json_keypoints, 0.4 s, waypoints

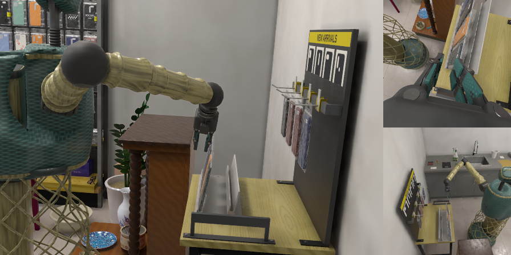R 567 -377 313, 8 51 -86, 93 -34 -12, 26. Base. Camera 96 -1779 717, 28 93 -23, 96 -28 5
{"arm": {"points": [557.6, -438.4, 415.7, 545.4, -369.5, 315.5, 588.3, -385.2, 310.0]}, "base": [0.0, 0.0, 0.000]}

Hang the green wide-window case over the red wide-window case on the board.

{"arm": {"points": [614.8, -429.7, 364.0, 597.2, -359.8, 265.4, 639.8, -375.3, 257.6]}}
